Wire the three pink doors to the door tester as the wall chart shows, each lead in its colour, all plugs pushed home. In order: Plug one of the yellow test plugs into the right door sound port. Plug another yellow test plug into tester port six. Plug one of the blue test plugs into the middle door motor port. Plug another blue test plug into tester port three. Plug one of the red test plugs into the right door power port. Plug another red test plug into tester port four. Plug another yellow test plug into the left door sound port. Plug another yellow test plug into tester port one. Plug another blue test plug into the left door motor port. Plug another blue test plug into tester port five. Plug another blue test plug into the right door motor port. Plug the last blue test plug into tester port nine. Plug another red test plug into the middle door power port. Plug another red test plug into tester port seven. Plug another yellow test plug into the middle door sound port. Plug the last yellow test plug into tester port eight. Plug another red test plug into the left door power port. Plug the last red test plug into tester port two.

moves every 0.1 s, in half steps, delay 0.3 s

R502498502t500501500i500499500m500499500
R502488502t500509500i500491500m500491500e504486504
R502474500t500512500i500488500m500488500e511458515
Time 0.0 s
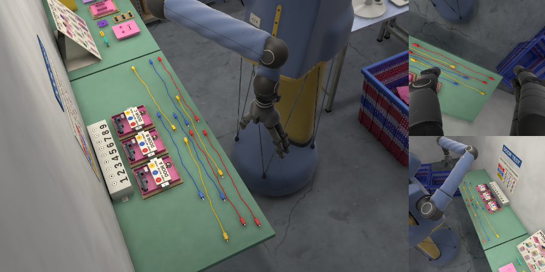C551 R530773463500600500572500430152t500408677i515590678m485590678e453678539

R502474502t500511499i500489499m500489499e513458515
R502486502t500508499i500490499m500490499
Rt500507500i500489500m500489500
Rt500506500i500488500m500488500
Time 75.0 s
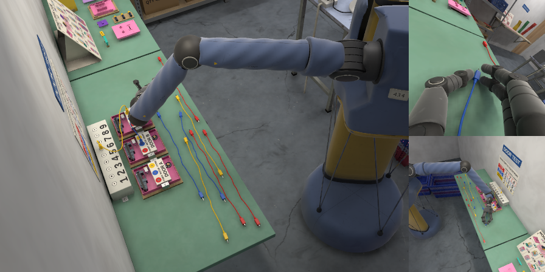C551 R407839609509540591590458510013t500482676i515519678m485518678e472720523

Rt500519492m500485494
Rt500519491m500486493
Rt500517491m500485493
R504498502t500513494m500482492
Rm500481491
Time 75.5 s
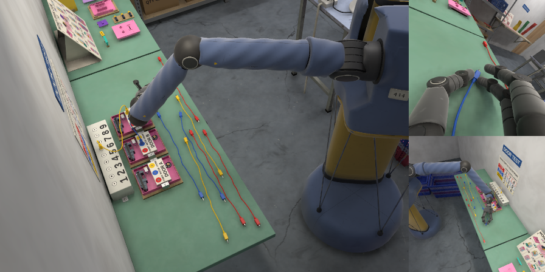C551 R407839609509540591590458510010t500486676i515526678m485512676e472720523

hold
Rt500512494
hold
hold
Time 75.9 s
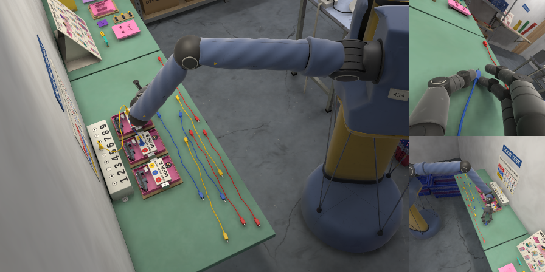C551 R407839609509540591590458510009t500488675i515526678m485513676e472720523

R502478496
R501456490498500502500
R494432470492504508500
R491422449483510513500
R488420435475516519500
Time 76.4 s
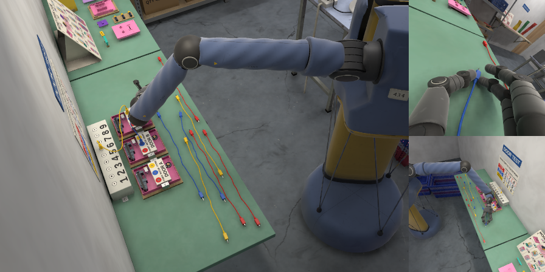C551 R407837609509541591590458510009t500488675i515526678m485513676e473716521

R486428427469520522500
R485436421465522522500
R483442417462522524500
R483448415464522524500
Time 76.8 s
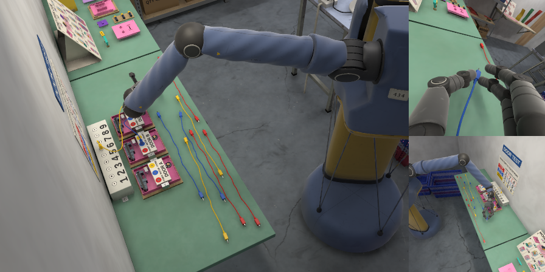C551 R405822597511554584595469508009t500488675i515526678m485513676e478695519

R483454413464520524500
R483458411464520524500e522462561
R483462411462522524500
R483466409462522524500
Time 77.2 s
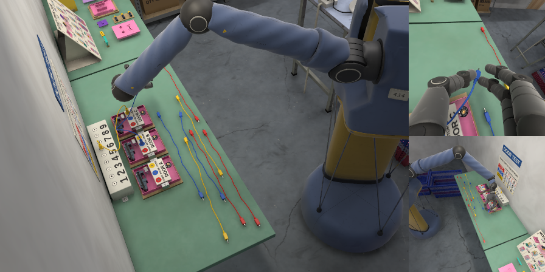C551 R401811578511575566599487498009t500488675i515526678m485513676e485678527

R484470407464522524500
R484474405464520524500
R484478405462520524500
R484480405462520524500
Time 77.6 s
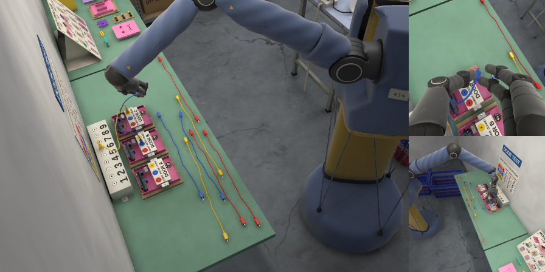C551 R397804558504590543599503484009t500488675i515526678m485513676e492670542

R484482405464520524500
R484486401464520526500
R482490399462522526500
R482494399462520526500
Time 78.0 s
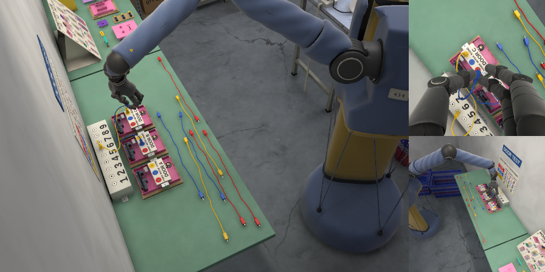C551 R392800537492598519593514467009t500488675i515526678m485513676e497669559

R482500399464520524500
R480504395467518522500
R477508390471514520500
R473514386481508513500
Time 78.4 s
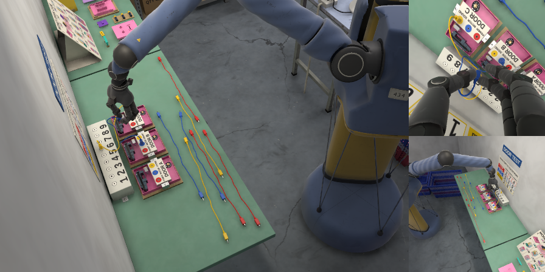C551 R388798516475597496584519449009t500488675i515526678m485513676e499675574

R471526388492504506500
R472544404
R474558428
R482554459
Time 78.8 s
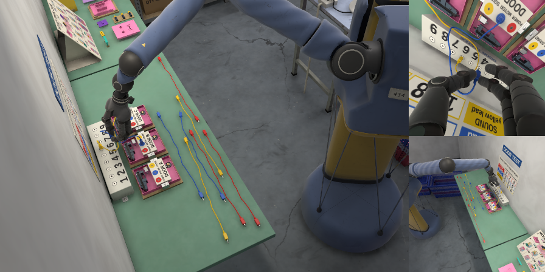C551 R382801492465592484577518439009t500488675i515526678m485513676e492686571

R493540486
R500518500
hold
R502496500
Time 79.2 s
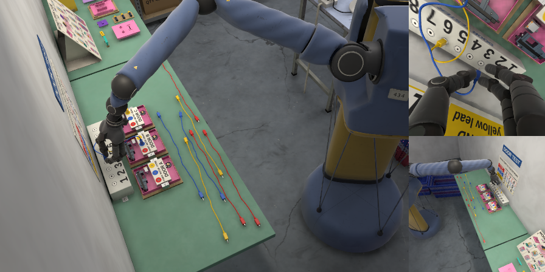C551 R377813479465592484576518438009t500488675i515526678m485513676e485695563

R502496500500500502500
hold
hold
R502496502
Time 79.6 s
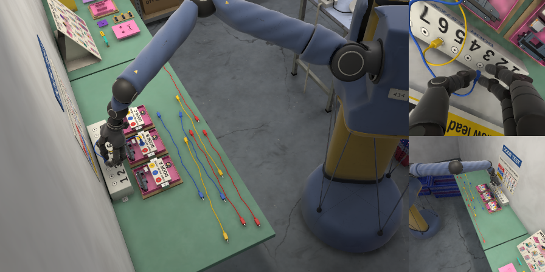C551 R377814479464592483576519438009t500488675i515526678m485513676e485695563

hold
R502496502
R502496504
hold
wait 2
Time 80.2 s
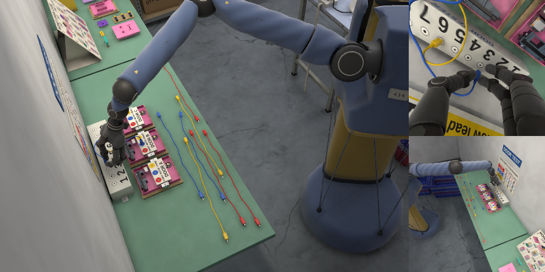C551 R376814479463592483576519438009t500488675i515526678m485513676e485695563

Ri500488498
Ri500485495
Ri500485495
Ri500485494
Ri500486494
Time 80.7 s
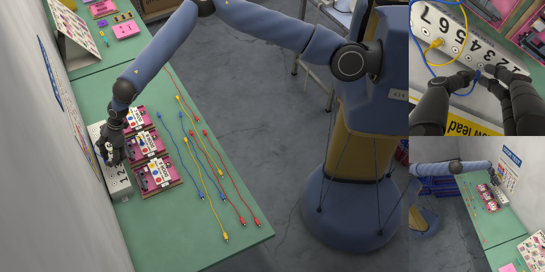C551 R376814479463592483576519438005t500488675i515518677m485513676e485695563

Ri500487494
Ri500491496
hold
hold
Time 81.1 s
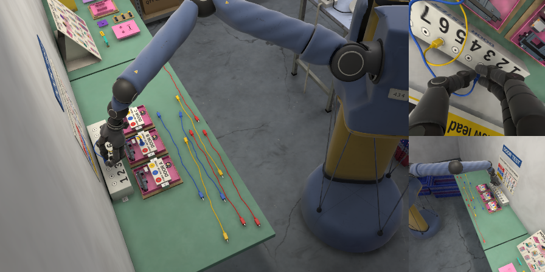C551 R376814479463592483576519438000t500488675i515501670m485513676e485695563

R506500500498500500500
R506506498
R506508498
R504508500
R500506500
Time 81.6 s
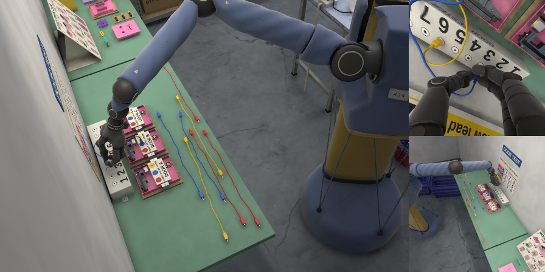C551 R377815479463591483576519438000t500488675i515499669m485513676e485696564

R500504500
R500504500
R500504502
R500504502
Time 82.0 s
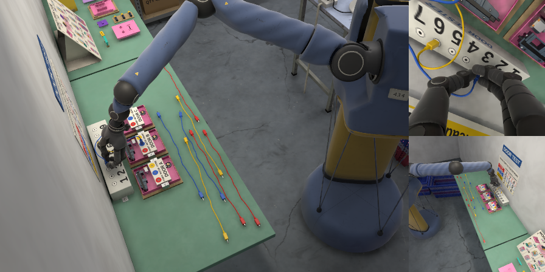C551 R377817479464591483576519438000t500488675i515499669m485513676e485697563

R500506500
R502504500
hold
hold
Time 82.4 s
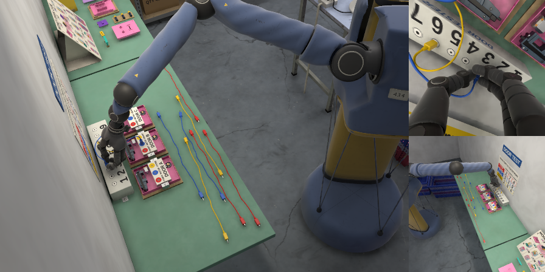C551 R376819479463591483576519438000t500488675i515499669m485513676e484698563

hold
R502504500
R500508500
R500510500
R500510500
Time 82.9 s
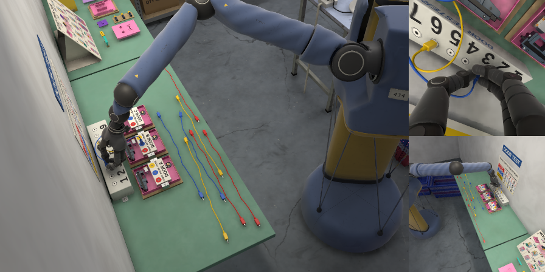C551 R376819479463591482576519438000t500487675i515499669m485513675e484698563

R502512500
R502514500500500498500
R502516500
R500518500
